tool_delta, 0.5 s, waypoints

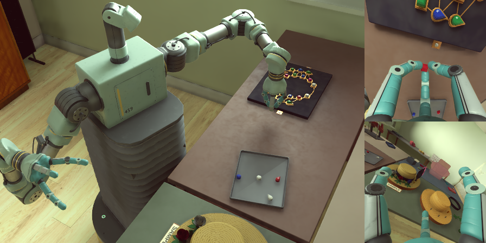R -388 928 765, 90 7 -44, -44 -5 -90, 142, tips 0 -82 147, 71 41 147, -71 41 147. L 312 1156 1316, 0 100 0, 98 0 22, 14, tips 0 15 146, 13 -7 146, -13 -8 146. Base. Camera 1222, -4 68 73, 100 6 0

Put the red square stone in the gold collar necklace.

R500500500 L613568505500501499486t500494497i492505496m508505496
